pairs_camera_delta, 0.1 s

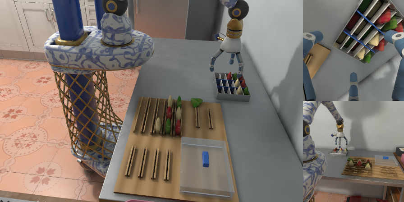R 338 -146 1049, 3 80 60, 100 -2 -2, 119, tips 0 -67 147, 59 34 147, -59 34 147. Base. Camera 629, 2 -80 -60

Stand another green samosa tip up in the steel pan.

position x=-15 y=+7 z=-8 rotation rx=-0.2 ry=+8.0 rz=+6.0 grip=-16 thumb thumb_x=+0 thumb_y=+3 thumb_z=+0 index index_x=-10 index_y=-6 index_z=+0 middle middle_x=+10 middle_y=-6 middle_z=+0 | base forward=+0 left=+0 turn_left=+0.0
